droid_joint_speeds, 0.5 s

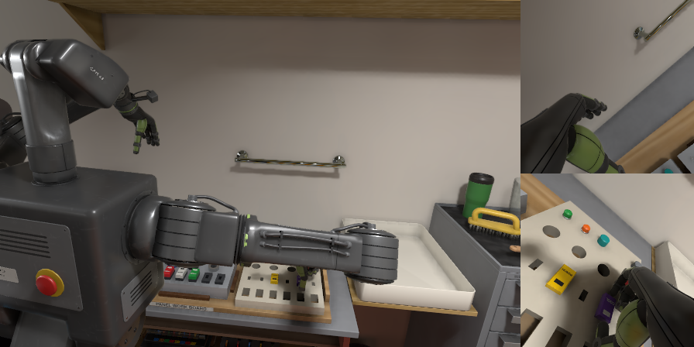R joints 63 75 -92 100 51 -31 40, 472 -390 44, 0 0 -100, 99 11 0, 26, tips 16 18 106, 16 76 108, 6 43 74, -10 40 66, -21 39 59. L joints 103 36 -69 97 71 -98 56, 528 147 427, 0 0 -100, -100 0 0, 96, tips 15 12 123, 21 -106 124, 4 -106 125, -13 -107 122, -28 -104 102. Torso joints 463. Base. Camera -393 -434 681, 93 20 -31, 22 -98 3

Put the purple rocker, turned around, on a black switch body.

[-0.01, -0.01, 0.00, -0.02, -0.01, 0.01, 0.01, 0.79, -0.001, 0.009, -0.001, 0.000, -0.010, 0.000, 0.000, 0.000, 0.000, 0.000, 0.000, 0.000, 0.000, 0.000, 0.000, 0.00, 0.00, 0.00, 0.00, 0.00, 0.00, 0.00, 0.00, 0.000, 0.000, 0.000, 0.000, 0.000, 0.000, 0.000, 0.000, 0.000, 0.000, 0.000, 0.000, 0.000, 0.000, 0.000, 0.000, 0.000, 0.000, 0.000]
